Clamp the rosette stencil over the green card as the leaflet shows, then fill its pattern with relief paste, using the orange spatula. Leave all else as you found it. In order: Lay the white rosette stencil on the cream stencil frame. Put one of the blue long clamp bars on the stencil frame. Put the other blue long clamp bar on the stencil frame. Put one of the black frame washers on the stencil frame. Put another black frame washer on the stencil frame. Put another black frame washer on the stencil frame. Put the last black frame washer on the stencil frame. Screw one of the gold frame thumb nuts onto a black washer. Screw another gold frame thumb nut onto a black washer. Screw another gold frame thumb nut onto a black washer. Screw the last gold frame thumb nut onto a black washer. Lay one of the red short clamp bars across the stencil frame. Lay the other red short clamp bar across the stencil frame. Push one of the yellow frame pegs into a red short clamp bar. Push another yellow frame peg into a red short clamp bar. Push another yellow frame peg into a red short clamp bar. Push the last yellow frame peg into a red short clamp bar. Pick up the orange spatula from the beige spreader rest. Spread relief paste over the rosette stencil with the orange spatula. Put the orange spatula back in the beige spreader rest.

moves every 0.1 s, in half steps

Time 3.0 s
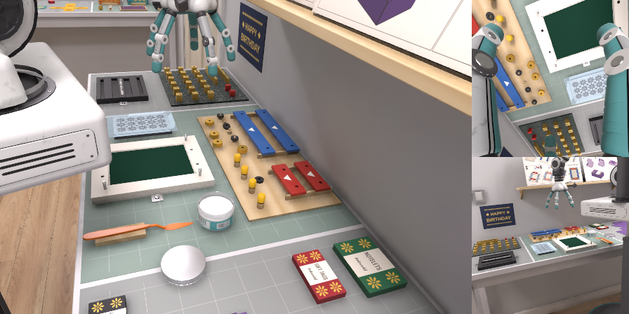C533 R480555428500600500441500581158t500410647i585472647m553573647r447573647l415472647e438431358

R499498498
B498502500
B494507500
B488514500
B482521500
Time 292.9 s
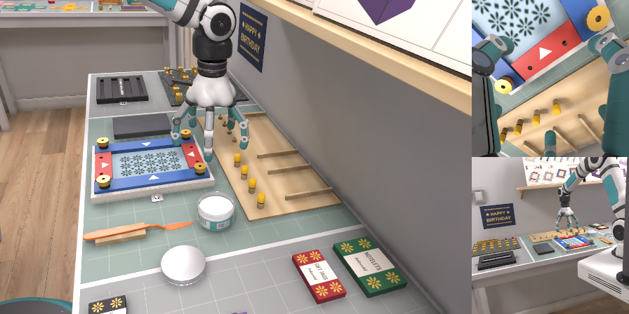C533 R493597420500600500594500533136t500425647i572476647m545562647r455562647l427476647e408496378

R518498496t500504499i490503500m493491500r507491500l510503499
R518500496t500505499i489504500m493491500r507491500l510504499
R516502497t500506500i489504500m493491500r507491500l510504500
R515502495t500508500i489504500m493491500r507491500l510504500
R516502497t500508500i489503500m493491500r507491500l511503500
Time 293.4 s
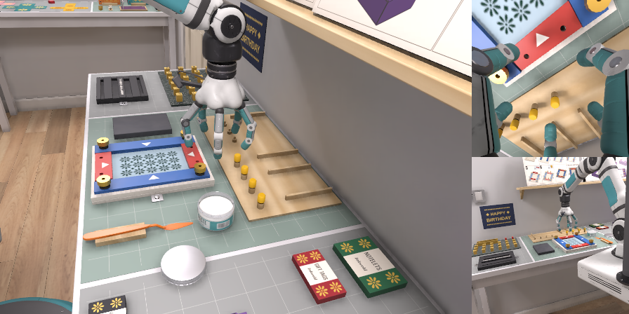C533 R498598419500600500594500533107t500434647i556482647m535548647r466548647l443482647e412498379

R518502496t500508500i489503500m493491500r507491500l511503500
R518502496t500509500i489503500m493490500r507490500l511503500
R515502495t500509500i489504500m493490500r507490500l511504500
R515504495t500509500i489504500m493490500r507490500l511504500
R516504497t500510500i489504500m493490500r507490500l511504500
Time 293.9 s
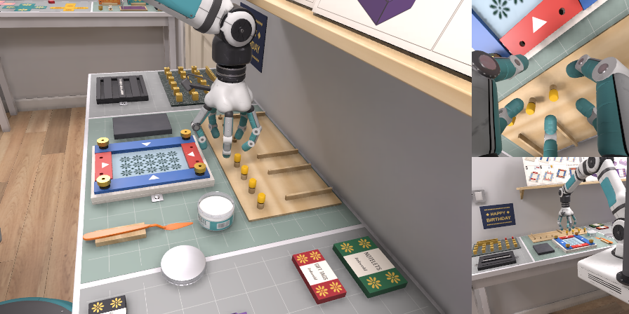C533 R502599418500600500594500533074t500448647i540487647m524534647r476534647l459487647e415500379

R516506497t500510500i489504500m494491500r506491500l511504500
R516508497t500511500i489504500m494491500r506491500l511504500
R516506497t500511500i489504500m493491500r507490500l511504500
R513506496t500511500i494502500m496495500r503495500l510503500
R510508497t500511500i494502500m496495500r503495500l505501500
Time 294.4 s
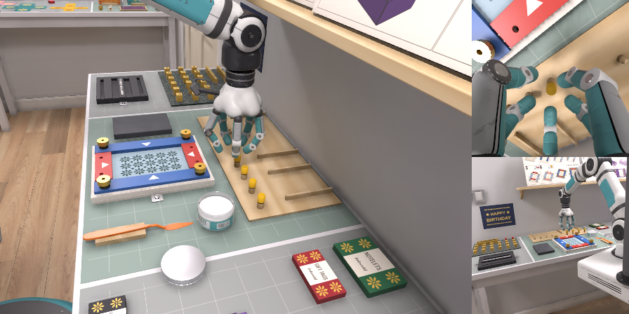C533 R507601418500600500594500533042t500465647i525492647m515521647r485521647l475492647e419503380

R508508498t500511500l504501500
R506508498t500502500i496501499m498497499r503497499l503501499
Rt500506497i490503495m494491495r507491495l511503495
R499502498t500503500i500500499m500500499r500500499l501500500
Rt500503499i498500499m499498499r501498499l502501499
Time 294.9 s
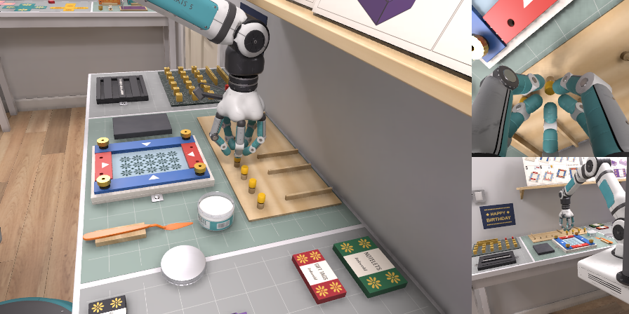C533 R508603418500600500594500533024t500476645i517495644m510515645r490514645l483494644e421504381

Rt500506497i492502496m495493496r505494496l507503496
Rt500500501i503499502m502502502r498503502l497499502
R499500498t500500501i501500501m500501501r499501501l499500501
R499506498t500505498i494502497m497495497r503495497l506502497
R499510498t500500501i504499501m503504501r498503501l496499501
